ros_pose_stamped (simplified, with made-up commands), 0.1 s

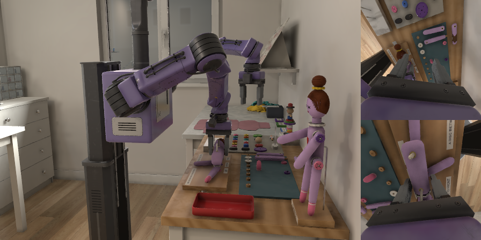R 337 41 69, 0 0 -100, -100 0 0, 50. L 458 163 250, 0 0 -100, 89 -46 0, 62. Base. Camera 451 -1228 438, -20 96 -19, 98 20 -2
right_pose: {position: {x: 0.3368, y: 0.0414, z: 0.0686}, orientation: {x: -0.707, y: 0.707, z: 0.002, w: 0.000}}
right_gripper: {position: 0.0499}
left_pose: {position: {x: 0.4581, y: 0.1631, z: 0.2502}, orientation: {x: 0.854, y: 0.521, z: 0.001, w: 0.002}}
left_gripper: {position: 0.0616}
base: {forward: 0.0000, left: 0.0000, turn_left: 0.000}

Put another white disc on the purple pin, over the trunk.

right_pose: {position: {x: 0.3394, y: 0.0432, z: 0.0945}, orientation: {x: -0.708, y: 0.707, z: 0.002, w: 0.000}}
left_pose: {position: {x: 0.4797, y: 0.1847, z: 0.2720}, orientation: {x: 0.854, y: 0.520, z: 0.001, w: 0.001}}
